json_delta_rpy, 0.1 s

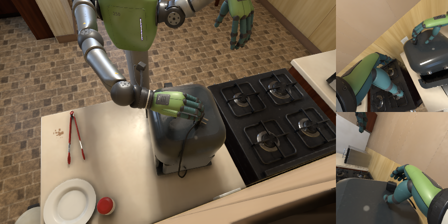R 619 309 356, -14 67 -73, 22 74 64, 62, tips 15 8 124, 21 85 126, 4 86 125, -12 86 122, -28 88 110. L 403 402 492, 0 0 -100, -90 -43 0, 96, tips 15 12 123, 21 -106 124, 4 -106 125, -13 -107 122, -28 -104 102. Camera 954 230 876, -52 1 -86, -8 100 6

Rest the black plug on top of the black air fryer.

{"right": {"position": {"x": -0.3, "y": -0.6, "z": 1.9}}}
